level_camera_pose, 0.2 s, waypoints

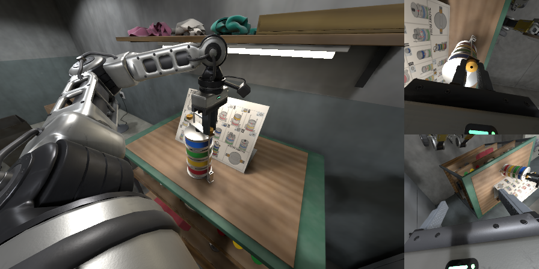R 309 84 -163, -26 85 46, -66 -50 55, 110. L 24 232 358, 0 100 0, -61 0 -79, 23. Base. Head 49 35. Camera 1352, 0 58 81, 100 0 0
R577521209474585546434450555110 L506558339500600500439500421023 B500500500 E500500

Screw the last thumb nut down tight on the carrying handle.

L506558339500600500409500458020
